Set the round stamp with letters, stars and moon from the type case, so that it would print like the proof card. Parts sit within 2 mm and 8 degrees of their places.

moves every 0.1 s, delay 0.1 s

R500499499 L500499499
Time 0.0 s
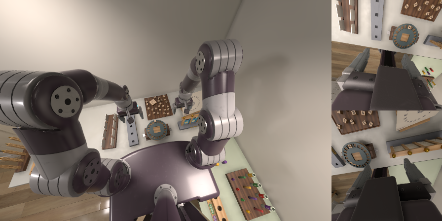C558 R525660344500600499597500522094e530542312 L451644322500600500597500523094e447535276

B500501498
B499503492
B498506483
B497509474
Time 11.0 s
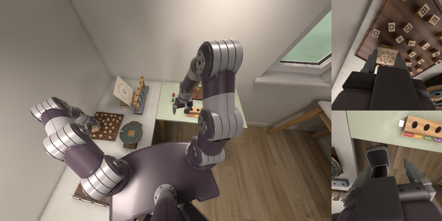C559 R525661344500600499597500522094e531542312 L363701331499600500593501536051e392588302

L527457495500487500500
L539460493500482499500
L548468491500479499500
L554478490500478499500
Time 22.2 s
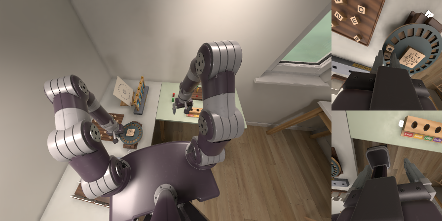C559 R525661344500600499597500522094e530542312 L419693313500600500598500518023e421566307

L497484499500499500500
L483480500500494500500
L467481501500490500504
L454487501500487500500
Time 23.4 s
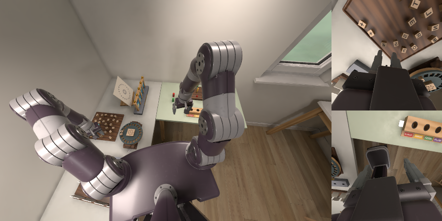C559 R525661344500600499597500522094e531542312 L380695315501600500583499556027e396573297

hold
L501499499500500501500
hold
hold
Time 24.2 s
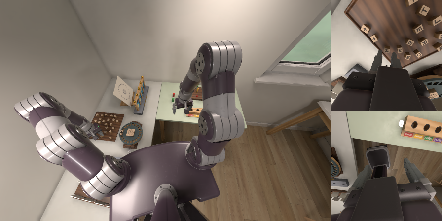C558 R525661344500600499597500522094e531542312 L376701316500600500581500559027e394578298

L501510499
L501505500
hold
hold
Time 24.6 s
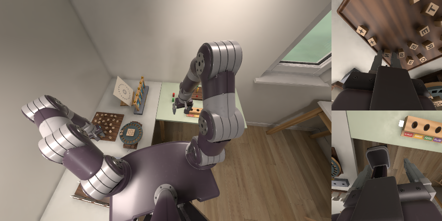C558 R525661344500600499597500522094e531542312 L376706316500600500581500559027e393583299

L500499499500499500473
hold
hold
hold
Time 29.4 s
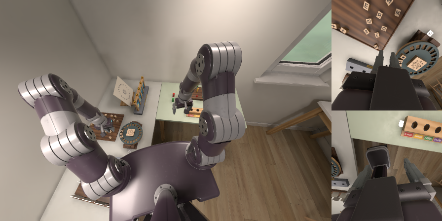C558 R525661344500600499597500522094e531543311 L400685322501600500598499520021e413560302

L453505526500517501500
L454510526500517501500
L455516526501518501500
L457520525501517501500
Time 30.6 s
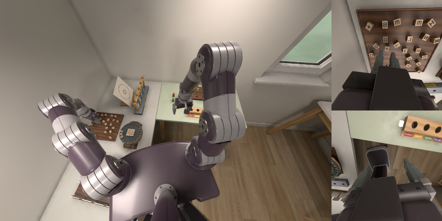C559 R525661344500600499597500522094e531543311 L363697343501600500595499469021e394589307

hold
L501499500
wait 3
L501508499
L501517499501499501500
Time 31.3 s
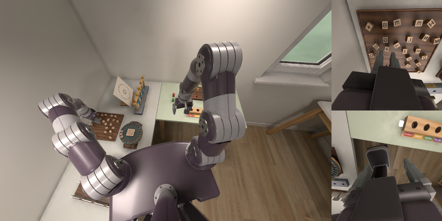C559 R525661344500600499597500522094e531543311 L363698344500600500595500469021e394589307

L501519499
L501515500
L501510499
L501505499
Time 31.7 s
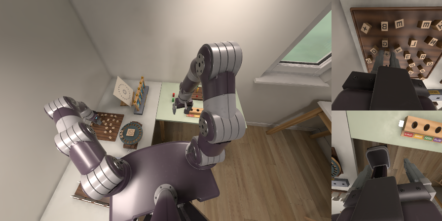C559 R525661344500600499597500522094e531543311 L364706344500600500595500470021e394595308

hold
L501499499500500500479
hold
hold
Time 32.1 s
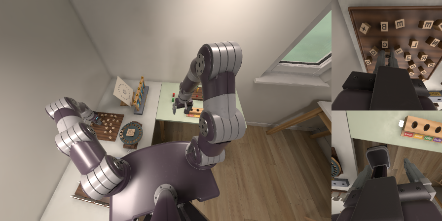C559 R525661344500600499597500522094e531543311 L363706344500600500595500470013e393596308

hold
L501498500
L501492499
L502483499
L507471496500498500500
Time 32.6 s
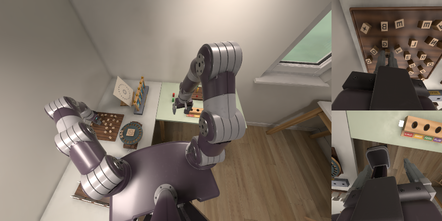C559 R525661344500600499597500522094e531543311 L364705343499600500595501470013e394595308

L514462493500494500500
L528460487500489499500
L541463481499484499500
L551472476499482499500
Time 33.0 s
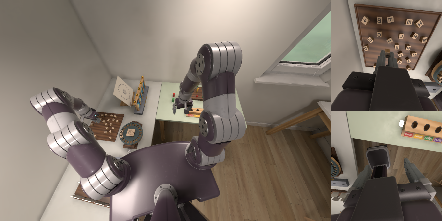C559 R525661344500600499597500522094e531543311 L372690340499600501598501481013e398580306

L556481474499482499500
L558488473499482499500
L558492473500482499500
L559495473500482499500
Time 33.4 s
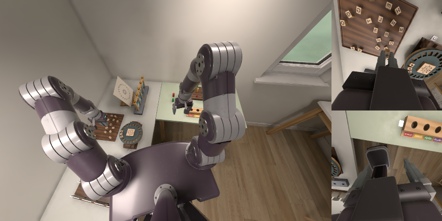C559 R525661344500600499597500522094e531543311 L394682329499600500600501507013e409564303

L559497473500482499500
L559498473500481499500
L559500472500481499500
L559501472499482498500
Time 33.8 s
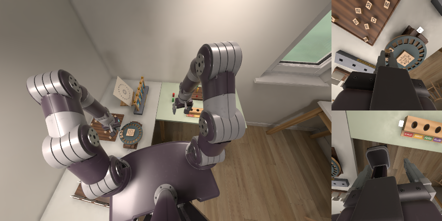C558 R525661344500600499597500522094e531543311 L418681318499600501594501534013e423556301

L558503473499482498500
L551507475500482499500
L542509480500484500500
L530508488500488499500
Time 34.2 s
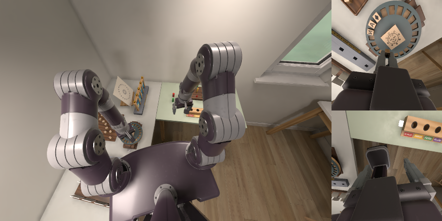C559 R525661344500600499597500522094e530543311 L440684307499600500582501557013e438556303

L519506492500492499500
L508503496500496499500
L502501498
hold
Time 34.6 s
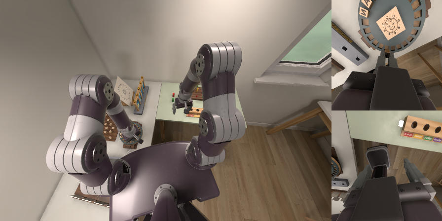C558 R525661345500600499597500522094e530543312 L447686304500600500576500564013e446559302

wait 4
L500500499
hold
hold
hold
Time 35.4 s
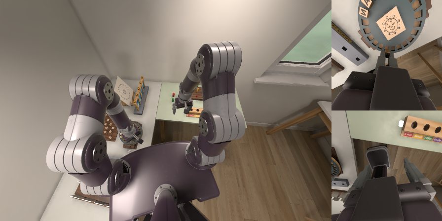C558 R525661344500600499597500522094e530543311 L447686304500600500576500564013e446559302

L499505498
L498510499500499501500
L499511499
L500508500
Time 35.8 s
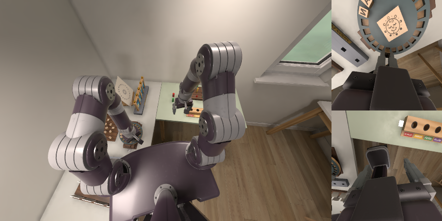C558 R525661344500600499597500522094e530543311 L447689304499600499576501565013e446561303

L500505499
L500504499
L500505499
L500506499
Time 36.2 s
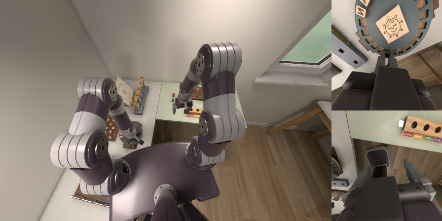C558 R525661344500600499597500522094e530543311 L447692304499600500576501565013e446564305

L500504499
hold
hold
L500500499500500500510
L500500499500500500507
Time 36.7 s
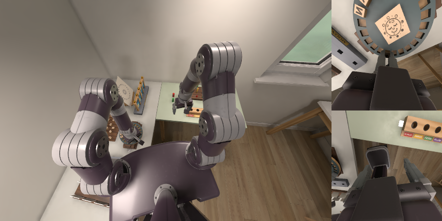C558 R525661344500600499597500522094e530543312 L447693304499600500576501565013e447566306

hold
hold
L499495499
L499488499500500499500
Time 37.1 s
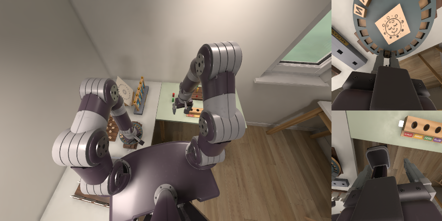C559 R525661344500600499597500522094e530543311 L447693304499600500576501565020e447566306

L490482500500497499500
L475480502500491500500
Re500500499 L460484504500486500504e464486492
Re500501498 L450491506500484500500e455492498
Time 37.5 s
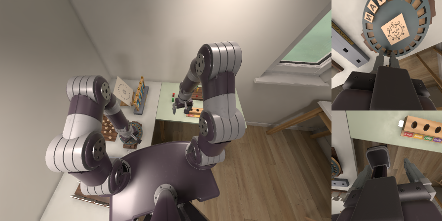C558 R525661344500600499597500522094e530543311 L442687305500600500572500569020e441560302

L445496507500483500500e454498497
L444498507500483500500
L451498506500485500500
L464499505501489500500
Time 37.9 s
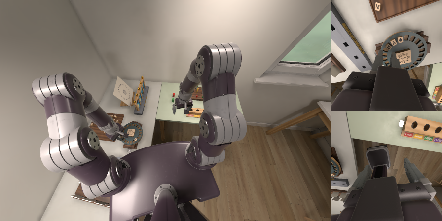C559 R525662344500600499597500522094e531544311 L420685308500600499553500584024e423558300

L474499503501492501500
L477500502500493501500
L478501501500493501500
L470501503500491500500
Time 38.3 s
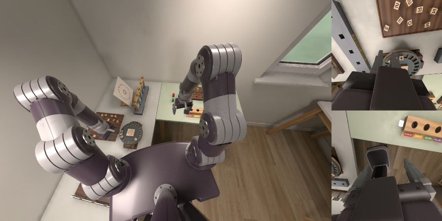C558 R525662344500600499597500522094e531544311 L407685310500600500541500591024e414559298

L458503505500487500500
L448505507500485501500
L445508506500484501500
L445510506500483501500
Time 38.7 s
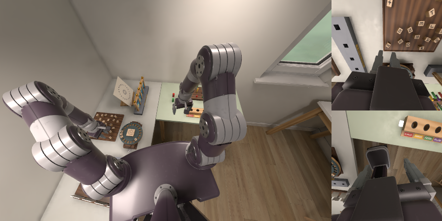C558 R525662344500600499597500522094e531544311 L390687312501600500525500597024e404563295

L447513507500483501500
L450515507500483501500
L454517506501484501500
L462516505501486501500
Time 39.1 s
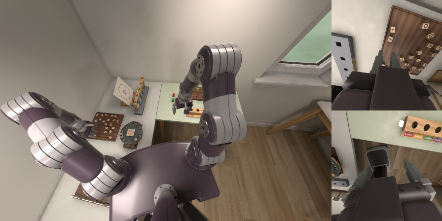C558 R525662344500600499597500522094e531544311 L368692316501600499501501600024e393573294

L474512503500490501500
L486507502500495501500
L495502501
L500499500501499501500
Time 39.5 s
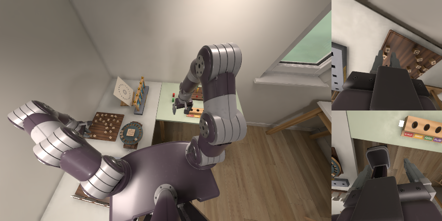C558 R525662344500600499597500522094e531544311 L356698317501600499486501599024e387582293

hold
L501499500
L501504500500500501500
L501512501
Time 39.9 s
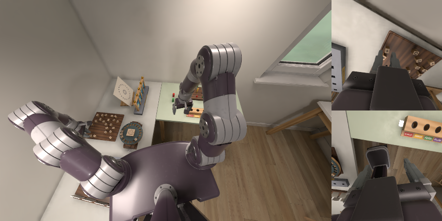C558 R525662344500600499597500522094e531544311 L356698317500600500485500599024e386583293

L502517500
L502517500
L501513500
L501507499
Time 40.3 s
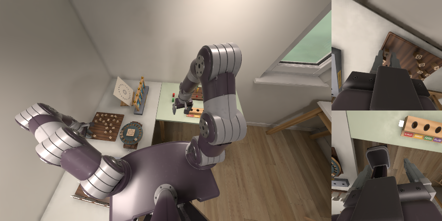C559 R525662344500600499597500522094e531544311 L356705318500600500485500599024e385588294

L501502499
L501500499
L501499499500500500477
hold
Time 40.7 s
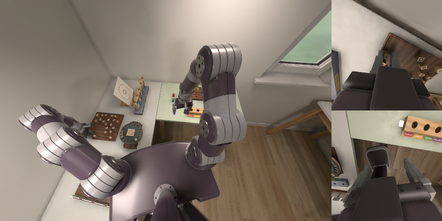C558 R525662344500600499597500522094e531544311 L356707318500600500485500599024e385590295

hold
hold
L501495500
L501488500
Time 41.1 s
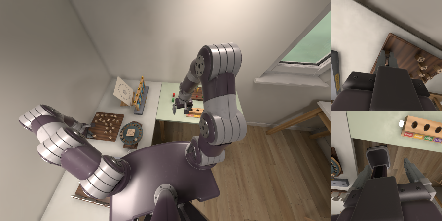C558 R525662344500600499597500522094e531544311 L356707318500600500485500599013e385590295

L505477500500499501500
L512466500500498500500
L524461502500496500500
L539461504500493499500
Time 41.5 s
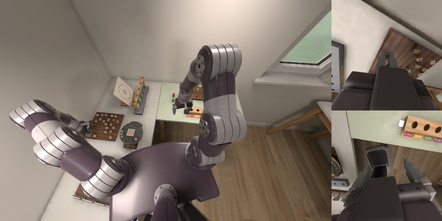C558 R525662344500600499597500522094e531544311 L359696318499600500483499599013e388582294

L552467505500492499500
L559478506499492499500
L562486507499492499500
L564491507500491499500
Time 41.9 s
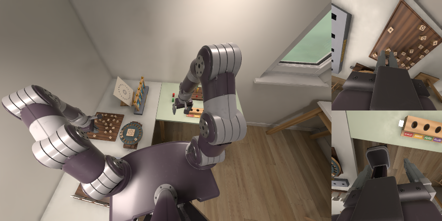C558 R525662344500600499597500522094e531544311 L380685320499600500472500596013e400566296

L565494507501491498500
L565496506501491498500
L565498507500491498500
L565499507500492499500
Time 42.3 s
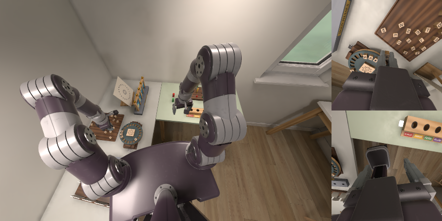C558 R525662344500600499597500522094e531544311 L407682323499600500460500591013e416560300

L565500507500492499500
L565501507500491499500
L560504506500491499500
L552508505500492499500
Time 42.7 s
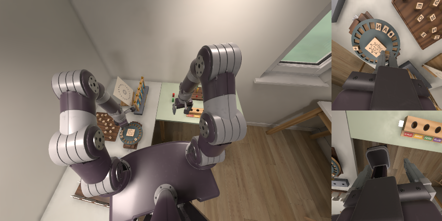C559 R525662344500600499597500522094e530544311 L433683326499600499449500586013e434558305

L540510504500493498500
L527509502501495498500
L515506501501497499500
L506502500
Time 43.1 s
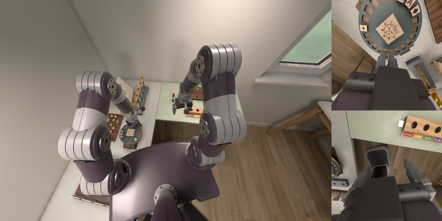C559 R525662344500600499597500522094e530544311 L448687327500600500442500581013e446562308

hold
hold
hold
L500505500
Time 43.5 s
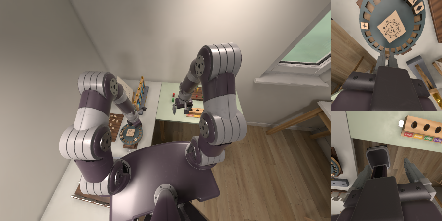C559 R525662344500600499597500522094e530544311 L449687328500600500441500581013e447562309

L501511500
L500511500
L500508499500501500500
L500505499
